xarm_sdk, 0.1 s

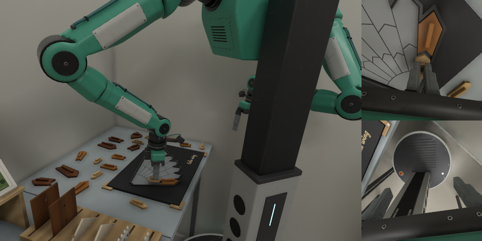R 176 -131 179, -3 15 -99, 12 -98 -16, 110. L 111 309 49, 0 1 -100, -98 21 0, 7. Base. Camera -623 543 561, 86 -38 -34, -38 -92 7
right.set_servo_cartesian([176.3, -131.4, 179.1, -171.0, 0.4, 6.8])
right.set_gripper_position(850)
left.set_servo_cartesian([111.2, 309.0, 48.8, 179.9, 0.3, -102.0])
left.set_gripper_position(53)
base.move(0.0, 0.0, 0.0)

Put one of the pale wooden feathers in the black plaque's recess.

right.set_servo_cartesian([176.2, -131.5, 179.2, -171.0, 0.4, 6.8])
left.set_servo_cartesian([109.6, 308.6, 41.5, 179.9, 0.3, -102.0])
left.set_gripper_position(35)
